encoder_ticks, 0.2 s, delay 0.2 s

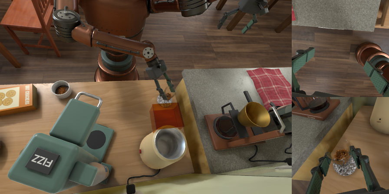R joints 109 12 -79 77 -118 48 -127, 583 358 89, 49 59 -64, 77 -64 0, 59. L joints 127 40 75 104 53 100 53, 256 665 298, 0 0 -100, 0 -100 0, 138. Torso joints 282. Camera 986 133 797, -45 13 -88, -4 99 16
3291,2184,1154,2922,710,2599,599,59,3494,2500,2900,3227,2650,3187,2649,138,282

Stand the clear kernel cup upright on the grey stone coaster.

3282,2181,1147,2926,695,2595,611,56,3494,2500,2900,3227,2650,3187,2649,138,282
